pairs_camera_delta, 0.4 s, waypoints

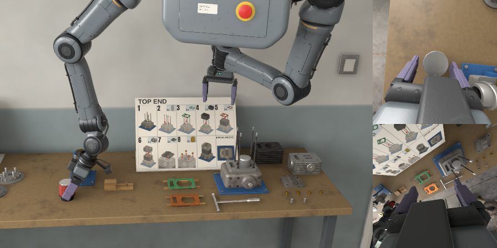R 121 -91 1798, -3 92 38, 97 12 -20, 94. L -422 236 1734, -52 80 29, -6 -38 92, 80. Base. Camera 927, 3 -92 -38

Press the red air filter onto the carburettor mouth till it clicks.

R: position x=+0 y=+0 z=+0 | L: position x=-1 y=+12 z=+5 grip=-40 | base forward=+0 left=+0 turn_left=+0.0
